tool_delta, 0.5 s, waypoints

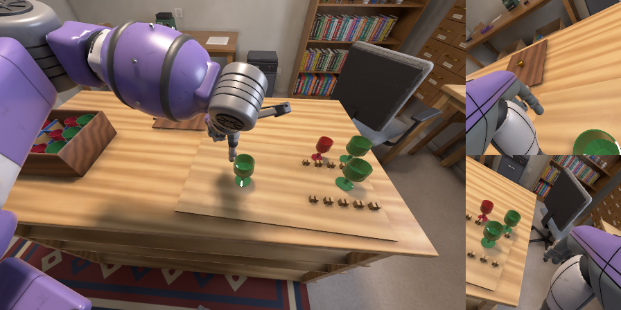R 404 166 39, 0 100 0, 34 0 94, 96, tips 15 -12 123, 21 106 124, 4 106 125, -13 107 122. L -18 316 317, -1 100 1, 36 1 -93, 44, tips 15 -6 124, 15 -87 125, 6 -44 74, -10 -40 66. Base. Head 20 48. Camera 455, 0 74 67, 100 0 0

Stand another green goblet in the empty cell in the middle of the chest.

R500500499500500500500t500500500 L538534509499500501501t500500500i500500500m500500499r500500500 B500500500
